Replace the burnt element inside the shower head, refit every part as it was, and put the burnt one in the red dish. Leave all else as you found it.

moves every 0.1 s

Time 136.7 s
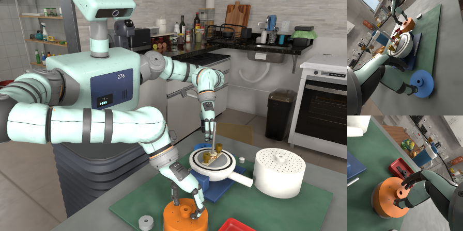C524 R506606359500600500576500435038t513513605i520564606m505563605e415549358 L528605448500600500483500599052t512493605i520428606m505429605e547578540

R498505501t500504500i500493500m500495500
Rt500505500i500493500m500495500
Rt500505500i500493500m500495500
Rt500505500i500493500m500495500
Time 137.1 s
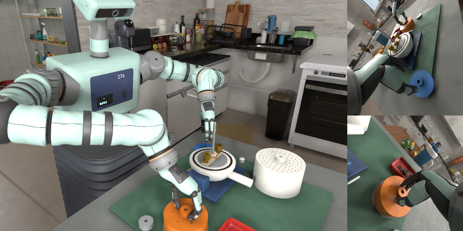C524 R506607359500600500576500435025t513518605i520556606m505557605e415550358 L528605448500600500483500599052t512493605i520428606m505429605e547578540

Rt500505500i500493500m500495500
Rt500506500i500498500m500495500
Rt500501499i499500499m500494499
Rt500504499i499495499m500499499
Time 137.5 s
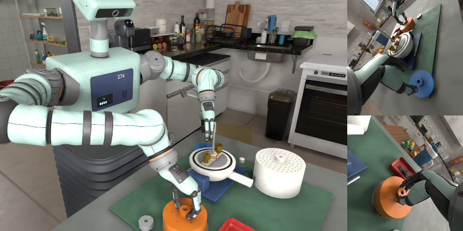C524 R506607359500600500576500435020t513520605i520553606m505553606e415550358 L528605448500600500483500599052t512493605i520428606m505429605e547578540

Rt500509498i499492498m500497498
Rt501512497m500497498
R499496500
R499485500m500496498
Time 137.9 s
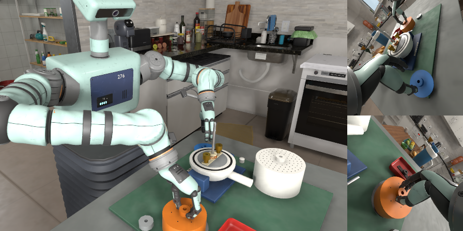C524 R506606359500600500576500435018t512521604i521551606m505553605e415550358 L528605448500600500483500599052t512493605i520428606m505429605e547578540

R499472501i499494498
R499460502
R499451501t501512497i499493498
R499447501t502513497i498493498m500495498
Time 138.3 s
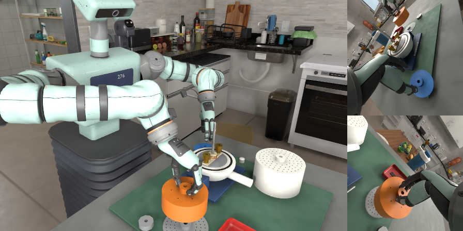C524 R506588359500600500576500435018t512521604i521551606m505553605e414542359 L528605448500600500483500599052t512493605i520428606m505429605e547578540

R500447502t502514497m500494498
R502448505i498492498
R504450510
R508456521
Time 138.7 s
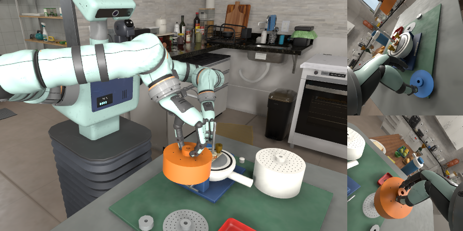C524 R507566363500600501576500435018t513522605i520551606m505553605e415531363 L528605448500600500483500599052t512493605i520428606m505429605e547578540

R512464532
R516474539
R519485544
R520493546
